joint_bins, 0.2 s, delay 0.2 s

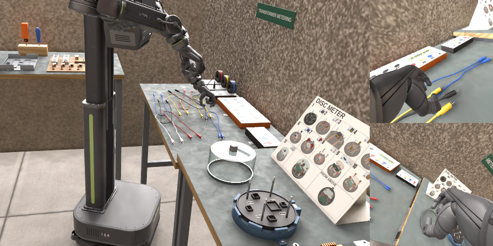R joints 31 109 -39 136 75 -42 36, 393 -345 357, 0 0 -100, 99 17 0, 12, tips 14 22 91, 14 56 91, 5 37 63, -8 34 56, -18 33 50. L joints 39 52 -91 105 -7 -37 119, 435 136 53, 6 -47 -88, -99 -14 0, 11, tips 15 -22 90, 14 -56 92, 6 -36 62, -8 -34 55, -18 -33 50. Torso joints 866. Base. Camera 536 -1633 731, -11 91 -40, 98 16 8

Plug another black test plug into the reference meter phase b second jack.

128 128 128 128 128 128 128 37 128 128 128 128 128 128 128 128 128 128 128 128 128 128 128 127 127 129 127 127 129 129 37 128 128 128 128 128 128 128 128 128 128 128 128 128 128 128 128 128 128 128
